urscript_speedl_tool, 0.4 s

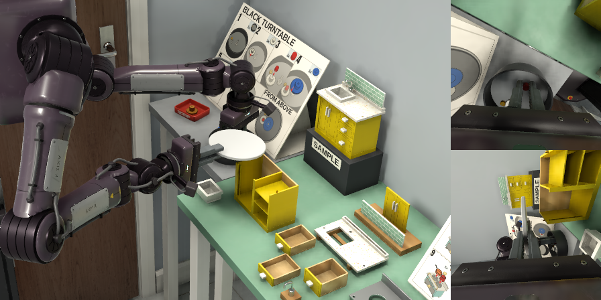R 12 980 1432, 76 11 64, -8 99 -7, 7. L 69 1111 1655, 0 100 0, -61 0 -79, 11. Base. Camera 1154, 2 56 83, 100 -3 0

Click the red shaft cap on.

speedl(in_tool([0.001, 0.000, 0.000, 0.00, 0.00, 0.00]), a=5) # right
rq_move(255) # right
speedl(in_tool([-0.086, -0.037, -0.086, 0.00, 0.00, 0.00]), a=5) # left
rq_move(254) # left
set_base([0.000, 0.000, 0.000])
